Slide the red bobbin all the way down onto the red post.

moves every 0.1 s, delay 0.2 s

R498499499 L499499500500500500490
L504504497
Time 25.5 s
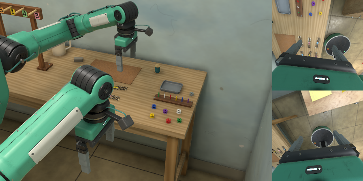C535 R474656396499600500458499409110e413627332 L489669535500600500458500409110e426655591

R499499500 L513513493500499500474
L523523488
L530531485500498500460
L534535483500498499460
R498499499 L536536483500498499460e528429477
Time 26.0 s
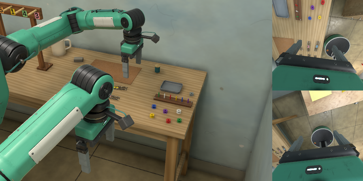C535 R474656396499600500458499409110e413627332 L496677532500600500459500409110e427647591

L537536482500498499462e536443467
L537536482499499499467
L537536482499499499500
L536537482
L532536483500498499500
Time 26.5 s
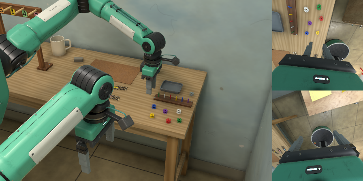C535 R474656396499600500458499409110e413627332 L516696523499600500462500407037e442616579

L527533486
L519528490499498499500
L512522493
L507515496
L503507497500500499500
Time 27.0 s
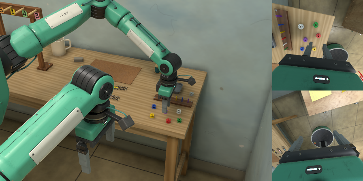C535 R474656396499600500458499409110e413627332 L530714516499600500465500406037e460614560

L501502499e505498492
L499500499
hold
hold
hold
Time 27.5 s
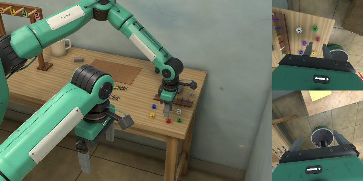C535 R474656396499600500458499409110e413627332 L532717515500600500465500406037e463615557

hold
hold
L498498500
L497497500
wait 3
L500504499
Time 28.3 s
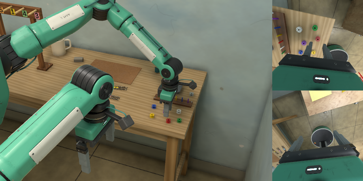C535 R474656396499600500458499409110e413627332 L532717515500600500465500406037e463615557

L501511498
L501516498e510505487
L500518498e511502484
L500516499e510504486
L499513499e507506491
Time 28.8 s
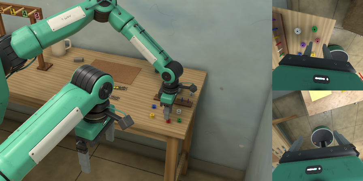C535 R474656396499600500458499409110e413627332 L532722514500600500465500406037e465616555

L498508500
L499504500
hold
hold
L498499499500500500463
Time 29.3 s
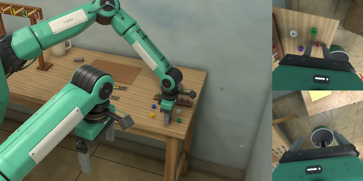C535 R474656396499600500458499409110e413627332 L533728514500600500465500406037e467618551

hold
hold
L499498500
hold
hold
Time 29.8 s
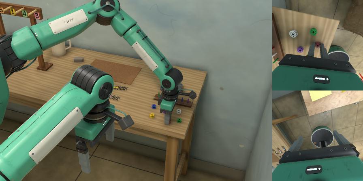C535 R474656396499600500458499409110e413627332 L533729514500600500465500406019e467618551

hold
L499488500
L499477502
L500467510
L501465520
L504474535
L505487547
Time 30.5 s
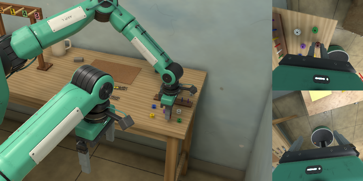C535 R474656396499600500458499409110e413627332 L533721516500600500465500406019e464614554

L506497551
L505501548
L504502541
L503501534
L503500526
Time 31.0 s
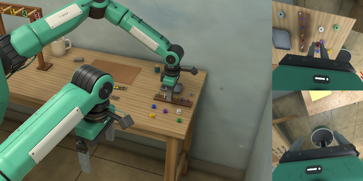C535 R474656397499600500458499409110e413627332 L536715539500600499465499406019e457617565

L502500520
L500499512
L499499505
L499498501
hold
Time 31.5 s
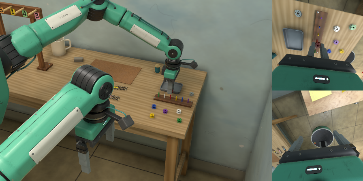C535 R474656396499600500458499409110e413627332 L538716552500600500465500406019e455620569

hold
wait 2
L498503500
L498507499
L498507499
L498505500
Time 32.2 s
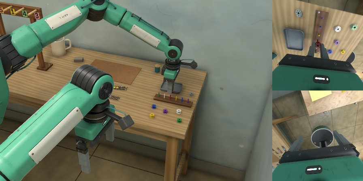C535 R474656396499600500458499409110e413627332 L538717552500600500465500406019e455621568

L498504500
L498504500
L499506499
L499508499
L498509499
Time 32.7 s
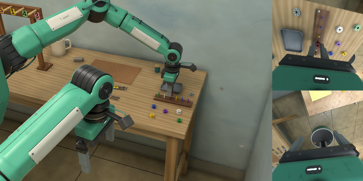C535 R474656396499600500458499409110e413627332 L538721552500600500465500406019e456622568

L498508500
L498507499e507501492
L498505499e506499492
L498502499
L498500500
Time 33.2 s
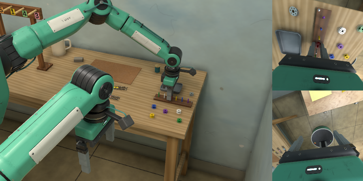C535 R474656396499600500458499409110e413627332 L538726552500600500465500406019e458623566

hold
hold
L498499499500500500514
hold
hold
L499498500
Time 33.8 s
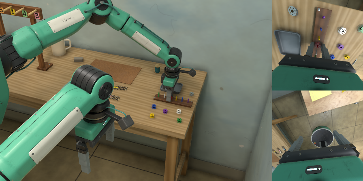C535 R474656396499600500458499409110e413627332 L538726552500600500465500406034e458623565

L499495500500500500503
L499488500
L498479499500500500519
L497470499
L493465498500500500518
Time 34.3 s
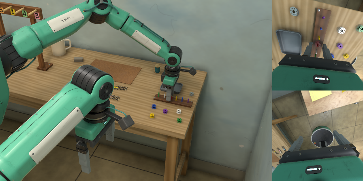C535 R474656396499600500458499409110e413627332 L538724552500600500465500406047e458622566

L487462495
L482464494500500500506
L479469493
L480476494
L485483495e490494506
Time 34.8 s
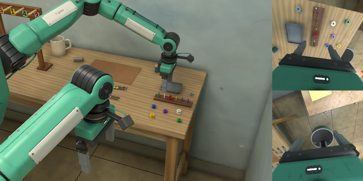C535 R474656396499600500458499409110e413627332 L532706551500600500465500406080e450616573

L491490497
L495495498
hold
hold
hold
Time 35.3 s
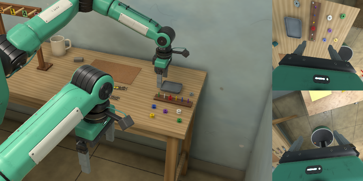C535 R474656396499600500458499409110e413627332 L527700549500600500465500406080e443614577

hold
hold
hold
hold
hold
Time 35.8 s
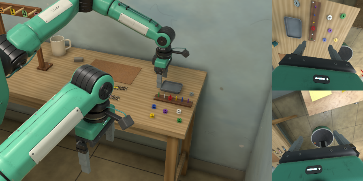C535 R474656396499600500458499409110e413627332 L527700549500600500465500406080e443614577

hold
hold
hold
hold
hold
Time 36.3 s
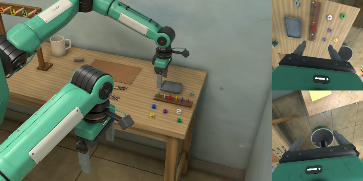C535 R474656396499600500458499409110e413627332 L527700549500600500465500406080e443614577

done
